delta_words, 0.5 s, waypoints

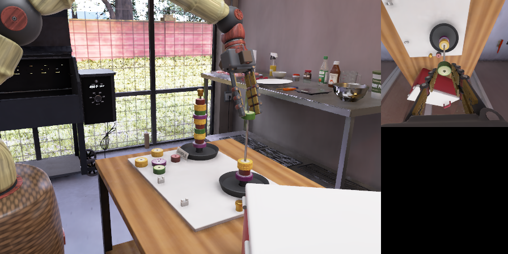R 173 217 922, 20 91 -38, 88 1 48, 39. Camera 487, 0 29 96, 100 -1 0

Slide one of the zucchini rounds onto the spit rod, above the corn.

R down 82 tipaway 0 close 3
